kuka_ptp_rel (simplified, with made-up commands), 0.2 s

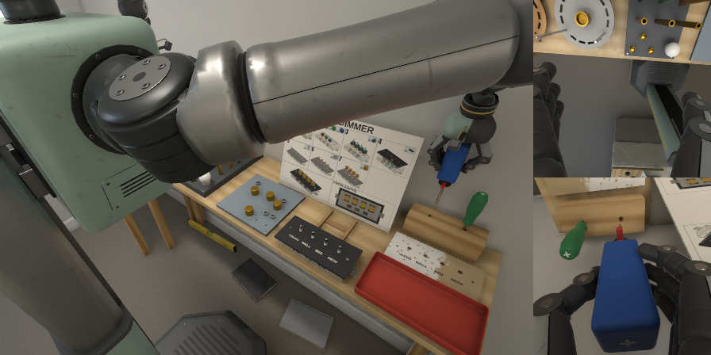R joints 111 52 -122 71 -69 14 20, 633 -475 247, 17 0 -99, 2 100 1, 35, tips 0 -26 144, 23 24 146, 0 27 147, -23 24 146. L joints -8 126 12 128 -68 28 -130, 388 386 350, 0 0 -100, 0 -100 0, 126, tips 0 76 145, 23 -74 147, 0 -74 147, -23 -74 147. Torso joints 825. Base. Camera -64 -496 654, 58 54 -61, 64 -77 -6

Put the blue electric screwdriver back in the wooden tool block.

R: PTP_REL {A1 -0.27, A2 -0.20, A3 -0.04, A4 -0.29, A5 0.14, A6 -0.06, A7 -0.09}
R: GRIP(20.8)
